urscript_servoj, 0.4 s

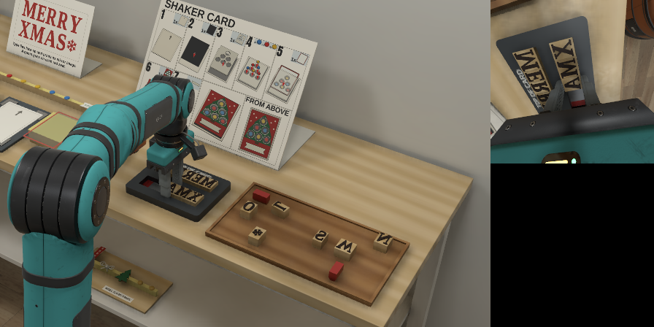R joints -24 10 102 0 68 -72, 675 276 832, 0 0 -100, -99 -10 0, 33. Camera -375 -634 1923, 66 46 -59, 59 -81 4
servoj([-0.4224, 0.1661, 1.7818, -0.0005, 1.1868, -1.2528])
rq_move(179)

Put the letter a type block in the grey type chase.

servoj([-0.4209, 0.1666, 1.7839, -0.0011, 1.1854, -1.2542])
rq_move(140)
